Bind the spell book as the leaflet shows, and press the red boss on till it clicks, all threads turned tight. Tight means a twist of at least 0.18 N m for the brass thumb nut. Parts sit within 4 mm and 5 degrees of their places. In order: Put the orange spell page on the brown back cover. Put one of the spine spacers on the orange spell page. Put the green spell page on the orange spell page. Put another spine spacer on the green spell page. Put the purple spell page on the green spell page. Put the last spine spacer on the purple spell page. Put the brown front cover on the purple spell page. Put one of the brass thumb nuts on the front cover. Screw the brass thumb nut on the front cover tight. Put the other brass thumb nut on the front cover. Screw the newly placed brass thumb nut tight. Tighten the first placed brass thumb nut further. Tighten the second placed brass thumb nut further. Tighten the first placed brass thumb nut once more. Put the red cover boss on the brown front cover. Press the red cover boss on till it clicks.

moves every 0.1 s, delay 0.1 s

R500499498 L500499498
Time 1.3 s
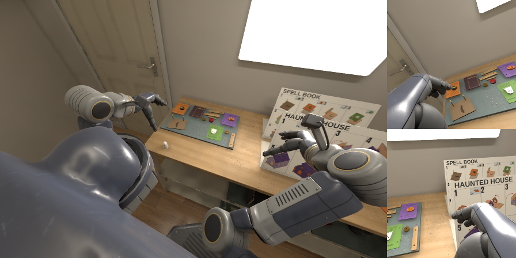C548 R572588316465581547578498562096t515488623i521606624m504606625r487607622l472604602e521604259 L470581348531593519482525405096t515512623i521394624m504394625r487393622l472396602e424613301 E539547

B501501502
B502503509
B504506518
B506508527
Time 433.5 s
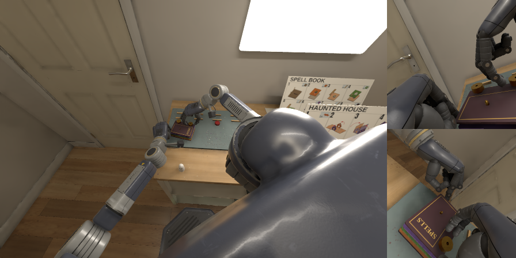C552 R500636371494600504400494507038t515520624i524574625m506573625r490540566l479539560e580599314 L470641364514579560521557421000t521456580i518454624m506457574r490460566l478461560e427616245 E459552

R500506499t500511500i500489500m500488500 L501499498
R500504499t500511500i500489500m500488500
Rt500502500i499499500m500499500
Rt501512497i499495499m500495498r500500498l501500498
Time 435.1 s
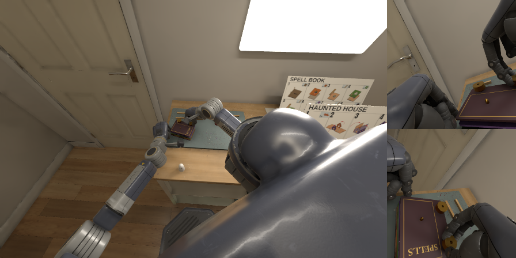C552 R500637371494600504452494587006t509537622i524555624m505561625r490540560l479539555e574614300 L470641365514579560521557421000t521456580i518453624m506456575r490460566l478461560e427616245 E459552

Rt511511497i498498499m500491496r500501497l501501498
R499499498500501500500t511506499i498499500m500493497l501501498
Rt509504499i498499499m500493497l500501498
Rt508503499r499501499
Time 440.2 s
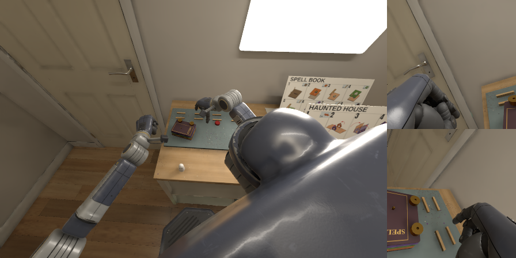C552 R516625376494598517441483579050t515503623i515593625m506544574r490540566l479539559e583608293 L456624360514579560521557421000t521456580i518454624m506457574r490460566l478461560e414612241 E459552

R511499501509490498500t501511485i501486482e460538479
R514501501508487497500t501508489i501489485e463531483
R523504504508480493500t500506493i500497492e483512495
R530508508505474490500t499500499i499501500e498499510
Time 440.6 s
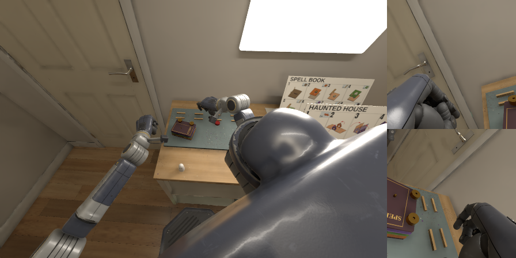C552 R522625377494596528426477563029t516516608i516577608m506544574r490540566l479539559e571620286 L456624360514579560521557421000t521456580i518454624m506457574r490460566l478461560e414612241 E459552

R532514510498472489500t500502499i500498500e507489528
R529519510490472490500e512480539
R525524510483474492500e514472545
R520527509482479494500e511471542
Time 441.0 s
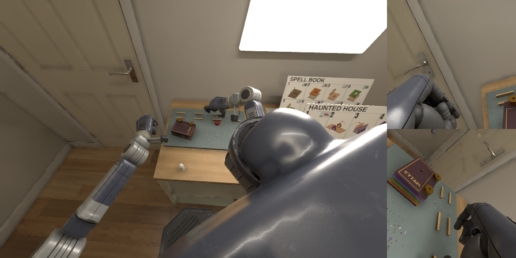C552 R535632381497598519404492528027t516518607i516576608m506544574r490540566l479539559e575612301 L456624360514579560521557421000t521456580i518454624m506457574r490460566l478461560e413612241 E459552

R514527506487485496500e504479530
R509523502492491498500
R504512499496496499500
hold
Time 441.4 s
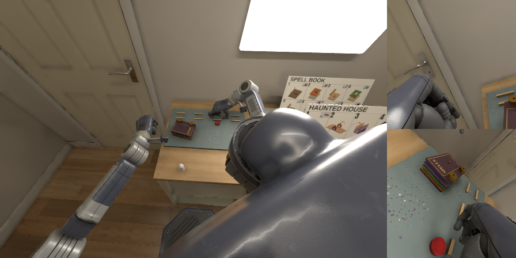C552 R541643383499600500400499509026t516518607i516575608m506544574r490540566l479539559e576606310 L456624360514579560521557421000t521456580i518454624m506457574r490460566l478461560e414612241 E459552

hold
hold
hold
hold
R499505499
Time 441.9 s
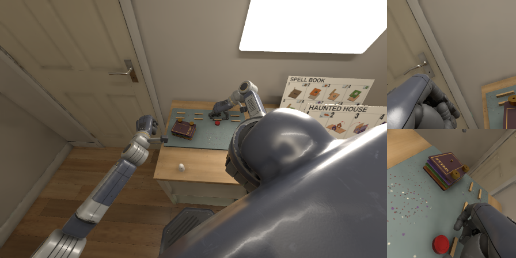C552 R541644383500600500400500509026t516518607i516575608m506544574r490540566l479539559e576606310 L456624360514579560521557421000t521456580i518454624m506457574r490460566l478461560e414612241 E459552

R498510498
R498512498
R500512499
R500511499
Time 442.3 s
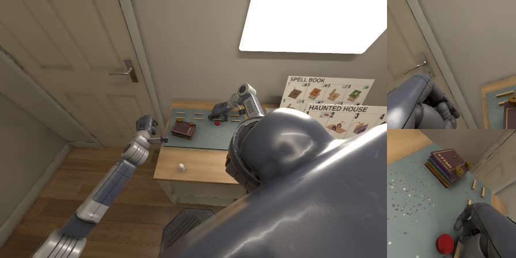C552 R540649383500600500400500509026t516518607i516575608m506544574r490540566l479539559e575608309 L456624360514579560521557421000t521456580i518454624m506457574r490460566l478461560e414612241 E459552

R500509499
R500506498
R500504498
hold
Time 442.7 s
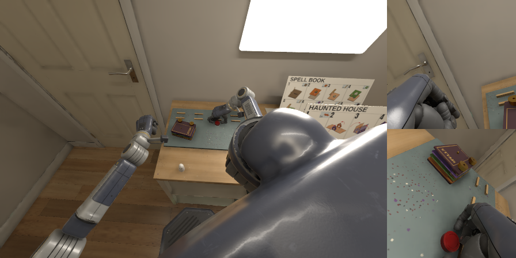C552 R540652382500600500400500509026t516518607i516575608m506544574r490540566l479539559e574609309 L456624360514579560521557421000t521456580i518454624m506457574r490460566l478461560e414612241 E459552

hold
Rt501504500i501496500
Rt501505500i501495500
Ri501495500
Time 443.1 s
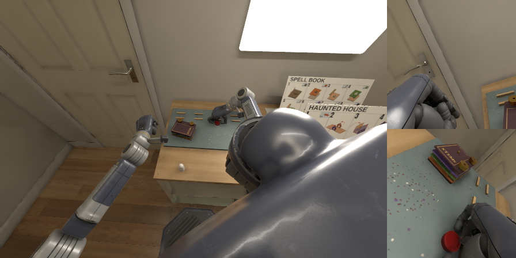C552 R540652382500600500400500509022t517521607i517572608m506544574r490540566l479539559e574609309 L456624360514579560521557421000t521456580i518454624m506457574r490460566l478461560e414612241 E459552

Ri500495500
R500499499i500495500
Rt500501500i501495500
Rt500502500i500497500
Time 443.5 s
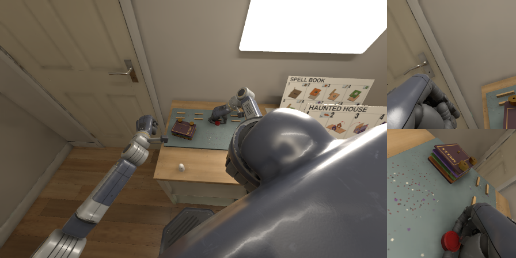C552 R540652383500600500400500509017t517523607i517567608m506543574r490540566l479539559e574609309 L456624360514579560521557421000t521456580i518454624m506457574r490460566l478461560e414612241 E459552

Rt500501499i500499499m500500499
Rt500504498i500497498m500500497r500500497l500500498
Rl501500497
Rt500505499i501495499m500500497
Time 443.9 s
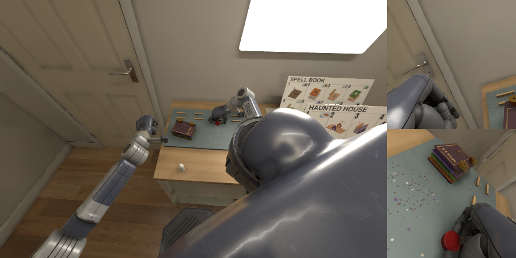C552 R540652383500600500400500509015t517525606i517567607m506544572r490540564l479539558e574609309 L456624360514579560521557421000t521456580i518454624m506457574r490460566l478461560e414612241 E459552

Rm500500497r500500497l501501497
Rm500500497
Ri501495498m500500497r500500497l500500498
Rm500500497r500500497l500500498
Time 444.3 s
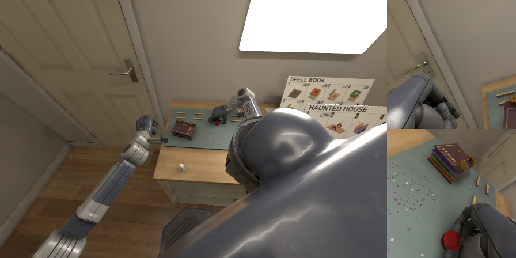C552 R540652383500600500400500509015t517525607i518567608m506544568r490540561l479540555e574609309 L456624360514579560521557421000t521456580i518454624m506457574r490460566l478461560e414612241 E459552

hold
R500498499m500500497r500501497l500501498
R500496499
R500493499
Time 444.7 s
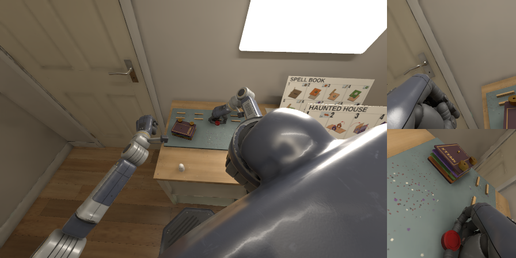C552 R540652383500600500400500509015t517525607i518567608m506544565r491541558l479540552e574609309 L456624360514579560521557421000t521456580i518454624m506457574r490460566l478461560e414612241 E459552

R500490499m500501498r499501499l500501499
R500486498
R500480498
R500475499t501503498r500501499e507492504
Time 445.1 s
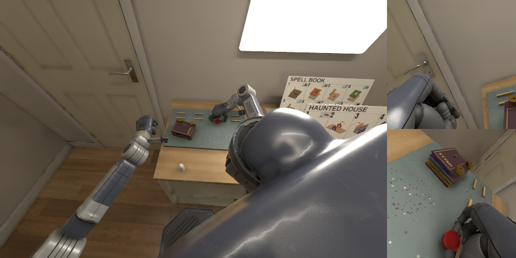C552 R540646382500600500400500509015t517525607i518567608m506545563r490542557l478541551e575608309 L456624360514579560521557421000t521456580i518454624m506457574r490460566l478461560e414612241 E459552

R500473499e507490505
R500477499
R499487499
hold
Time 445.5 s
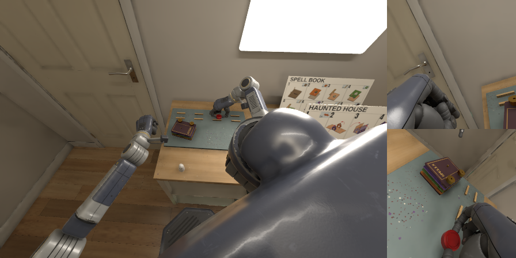C552 R540637383500600500400500509015t518526606i518567608m506545563r490542556l478541551e577604311 L456624360514579560521557421000t521456580i518454624m506457574r490460566l478461560e414612241 E459552

hold
hold
R488496494501502500500
R475494490501504499500
R463494487500506499500
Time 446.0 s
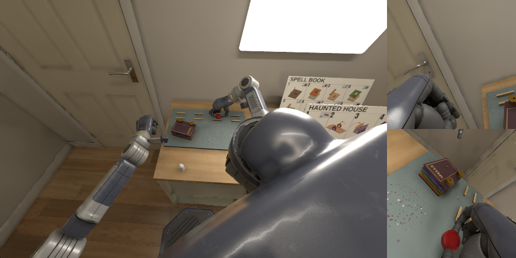C552 R536636381500600500401500511015t518526606i518567608m506545563r490542556l478541551e576607310 L456624360514579560521557421000t521456580i518454624m506457574r490460566l478461560e413612241 E459552

R455495484500506500500
R452497483500506500500e489511497
R452498483500507500500
R452499484500507500500
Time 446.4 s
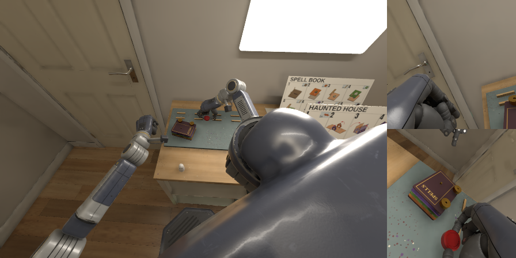C552 R517635376501600500402501520015t518526606i518567608m506545563r490542556l478541551e571612308 L456624360514579560521557421000t521456580i518454624m506457574r490460566l478461560e414612241 E459552

R452500484500506500500
R452502483500506500500
R454504483500506501500e485506503
R463504487500506501500
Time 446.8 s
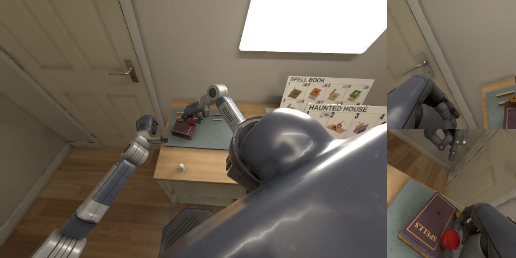C552 R496636369501600500404501529015t518526606i518567608m506545563r490542556l478541551e563615310 L456624360514579560521557421000t521456580i518454624m506457574r490460566l478461560e414612241 E459552

R475504490501504500500
R487503494501502500500
hold
hold
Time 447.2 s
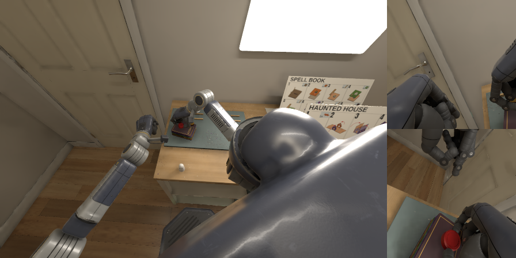C552 R486637367501600500406501534015t518526606i518567608m506545563r490542556l478541551e561616310 L456624360514579560521557421000t521456580i518454624m506457574r490460566l478461560e414612241 E459552

hold
hold
R500502499499500500500
R500504499
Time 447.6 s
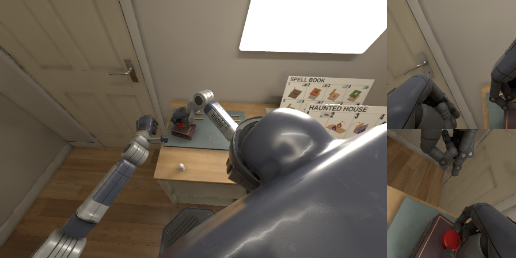C552 R487638367501600500406501534015t518526606i518567608m506545563r490542556l478541551e561616310 L456624360514579560521557421000t521456580i518454624m506457574r490460566l478461560e414612241 E459552

R500505499
R501504499
R501503499
R500502498
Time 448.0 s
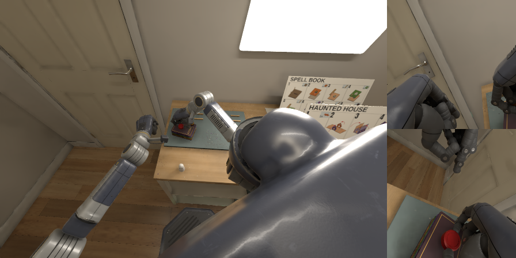C552 R487640367501600499406501534015t518526606i518567608m506545563r490542556l478541551e560617309 L456624360514579560521557421000t521456580i518454624m506457574r490460566l478461560e414612241 E459552

R499501498
R500501499
R500501499
hold
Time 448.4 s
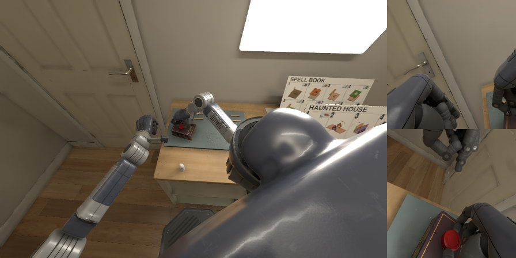C552 R487641367501600499406501534015t518526606i518567608m506545563r490542556l478541551e560617308 L456624360514579560521557421000t521456580i518454624m506457574r490460566l478461560e414612241 E459552

R500500499
R500501499
hold
hold
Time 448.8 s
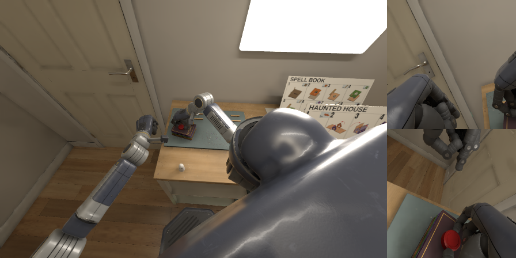C552 R487641367501600499406501534015t518526606i518567608m506545563r490542556l478541551e560618308 L456624360514579560521557421000t521456580i518454624m506457574r490460566l478461560e414612241 E459552

Rt499502499
Rt499500499i500497499m500500501r500500501l500500501
Rt499500500i500498500
Ri500499500
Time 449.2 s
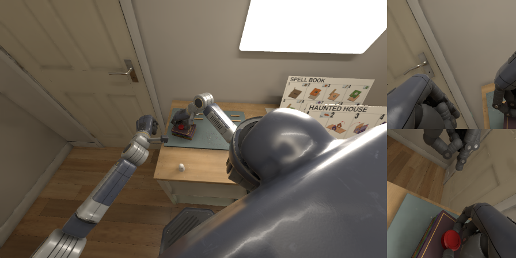C552 R487641367501600499406501534016t517525606i517567608m506545564r490542557l478541552e560618308 L456624360514579560521557421000t521456580i518454624m506457574r490460566l478461560e414612241 E459552

Rt501500500i500501500m500500499r500500499l500500499
Rt500498500i500502500m500500499
Rt500497499i500503499
Rt500495500i500504499
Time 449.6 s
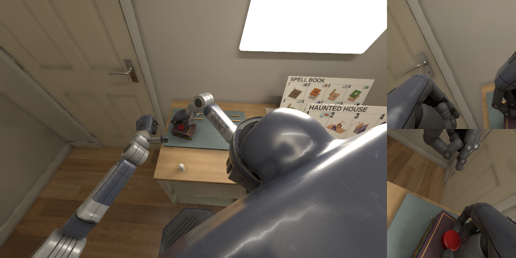C552 R487641367501600499406501534019t518523606i517570608m506545563r490542556l478541551e560618308 L456624360514579560521557421000t521456580i518454624m506457574r490460566l478461560e414612241 E459552

Rt499495500i499506500m500499505r500499504l501499504
Ri499505500m500500506l501499503
Rm500500506r500499507l501498506
Rm500500506r500499505l500499503
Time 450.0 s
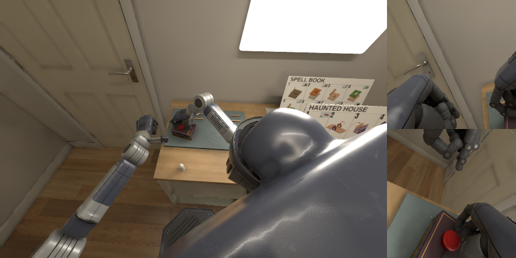C552 R487641367501600499406501534026t517518607i516575608m506544569r490541561l479540555e560618308 L456624360514579560521557421000t521456580i518454624m506457574r490460566l478461560e414612241 E459552

Rm500499505r500499505l500500503
Rr500500502l500500502
R500498499m500500502r500500502
R500496498
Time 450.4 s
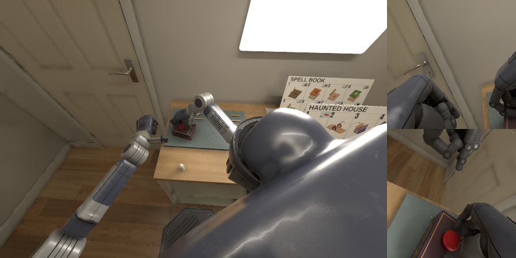C552 R487641367501600499406501534026t517518606i516576607m506543574r490540565l478539558e560618308 L456624360514579560521557421000t521456580i518454624m506457574r490460566l478461560e414612241 E459552

R500493498l500500501
R500489499
R500485499
R500483499
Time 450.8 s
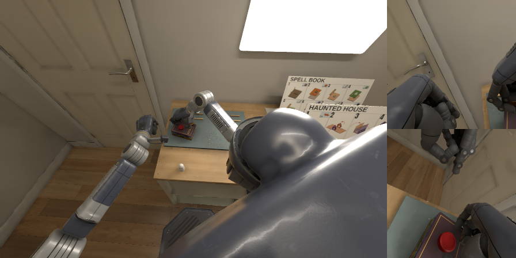C552 R487637367501600499406501534026t517518606i516576607m506544574r490540566l478539559e561616310 L456624360514579560521557421000t521456580i518454624m506457574r490460566l478461560e414612241 E459552

R500484498
R500490498
hold
hold
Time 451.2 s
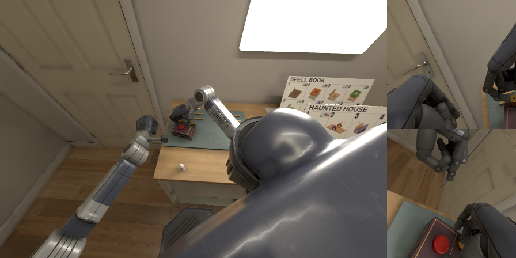C552 R487633367501600499406501534026t517518606i516576607m506544574r490540566l478539559e561615312 L456624360514579560521557421000t521456580i518454624m506457574r490460566l478461560e414612241 E459552

hold
Rt503502501i500503502m500500501
Rt526516504i500519507m499499515r500499505l500500501
Rt546536497i501540506m498529546r498509535l500500517
Rt548554483i507556492m497581544r494551554l492522541
Rt525563469i508545485m499603515r493595532l481566537
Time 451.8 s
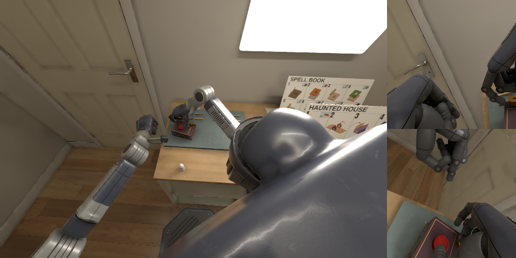C552 R487633367501600499406501534024t552539610i516605616m505553607r490540587l479538569e561615312 L456624360514579560521557421000t521456580i518454624m506457574r490460566l478461560e414612241 E459552

Rt497554468i508525486m500579487r494596498l482577513
Rt485534479i505509493r497559477l487558490
Rt491513491i502499501m501508494r499520484l497517491
Rt496496504i495478518m500479513r500497501l499504497
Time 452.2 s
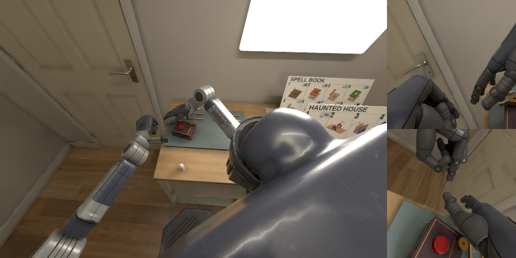C552 R487633367501600499406501534028t561601575i525640600m504647608r482642601l460615593e561615312 L456624360514579560521557421000t521456580i518454624m506457574r490460566l478461560e414612241 E459552

Rt494480512i491445528m499431515r502452519l502480510
Rt483465513i492420522m501403482r506410499l511443504
Rt471456503i498428507m502422455r507408462l516429480
Rt471462495i500457497m503463454r505447445l514446459
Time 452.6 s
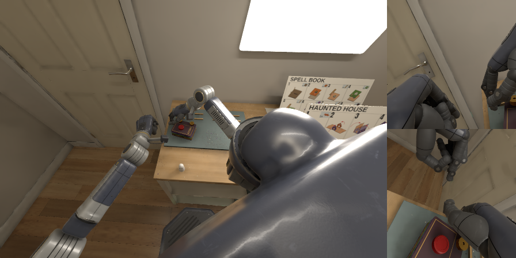C552 R487633367501600499406501534000t548578588i516577629m504562611r487571616l467576603e561615312 L456624360514579560521557421000t521456580i518454624m506457574r490460566l478461560e414612241 E459552

Rt480477495i501485497r502486462l509479463
Rt489489497i500496499m500499492l504496482
Rt494497497r500500497l501500494
R500499498500500502500t498497497r500500499
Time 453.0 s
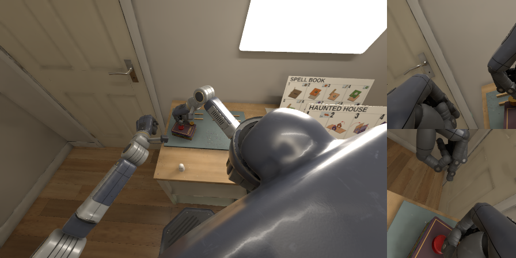C552 R487633367501600499406501534000t524546584i517550625m506544575r490540567l477538562e561615312 L456624360514579560521557421000t521456580i518454624m506457574r490460566l478461560e414612241 E459552

R501499498502500505500t498498498
R501499498503500509500
R502499497504500512500t498500498
R502499497505500513500
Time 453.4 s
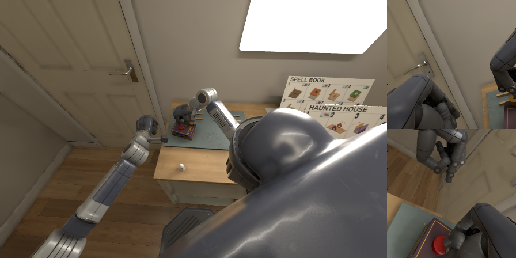C552 R487633367491600502407491534000t521544581i517548625m506544574r490540566l478539560e560619305 L456624360514579560521557421000t521456580i518454624m506457574r490460566l478461560e414612241 E459552

R502499497505500513500
R502500497504500512500e495511475
R502500497504500509500
R501501498503500506500
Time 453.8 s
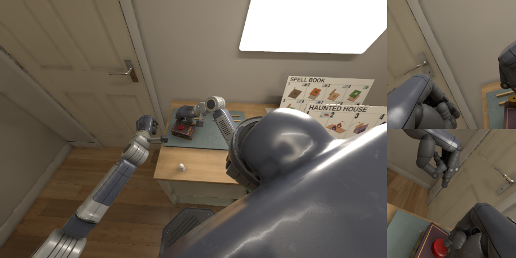C552 R487633366473596510410471533000t521544580i517548625m506544574r490540566l478539560e558625293 L456624360514579560521557421000t521456580i518454624m506457574r490460566l478461560e414612241 E459552

R500504498
R500506499
R500507499
R500506498
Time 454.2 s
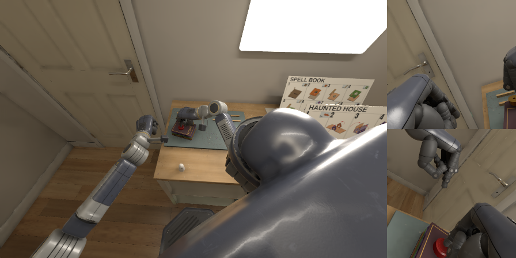C552 R487635366469595512411467532000t521544580i517548625m506544574r490540566l478539560e556626291 L456624360514579560521557421000t521456580i518454624m506457574r490460566l478461560e414612241 E459552

R500507498
R500510499
R500512499
R500514499
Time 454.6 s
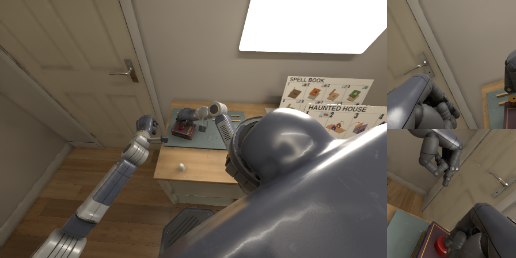C552 R487636367468594512412466532000t521544580i517549625m506544574r490540566l478539560e555626290 L456624360514579560521557421000t521456580i518454624m506457574r490460566l478461560e414612242 E459552

R499515499
R499516500
Ri500497499
hold
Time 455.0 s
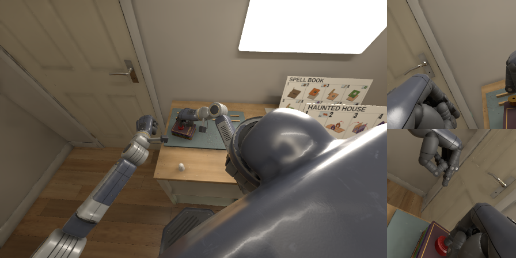C552 R487636367467594513412465532000t521544580i517549625m506544574r490540566l478539560e554627290 L456624361514579560521557421000t521456580i518454624m506457574r490460566l478461560e414612243 E459552

Ri500496499
hold
R498512500
R499506500i500496499
R499499499
R500492499
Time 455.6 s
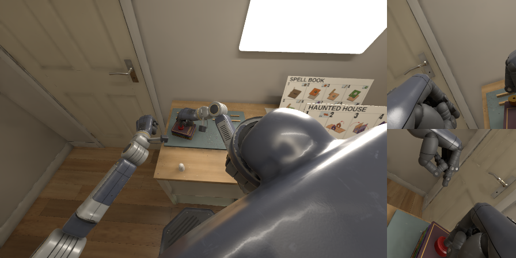C552 R487635366469594512411467532000t521544580i517548625m506544574r490540566l478539560e555626291 L456624360514579560521557421000t521456580i518454624m506457574r490460566l478461560e414612242 E459552

R500483498
R500474498i500501500
R500477498i500502501e510491515
R500489498
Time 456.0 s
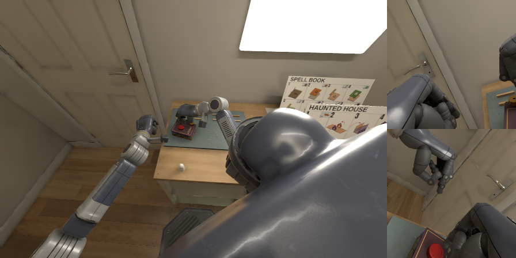C552 R487627366470595511411468532000t521544580i518546624m506544574r490540566l478539560e559624296 L456624360514579560521557421000t521456580i518454624m506457574r490460566l478461560e414612241 E459552

hold
hold
hold
hold
R498501509497495502500
